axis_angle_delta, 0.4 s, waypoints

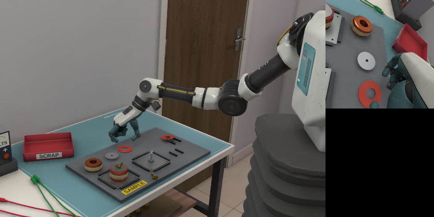R 551 -404 51, 0 0 -100, 91 42 0, 32, tips 15 15 111, 16 79 110, 6 43 73, -10 41 65, -21 39 59. Base. Camera 370 887 719, 3 -93 -38, -100 -6 5

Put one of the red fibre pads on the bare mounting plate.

position: -0.1 0.0 -3.9; gripper: 3.7; thumb: -0.1 -0.3 0.2; index: -0.1 0.4 0.4; middle: 0.0 0.0 0.2; ring: 0.0 0.0 0.1; little: 0.1 0.0 0.0
base: 0.0 0.0 0.0
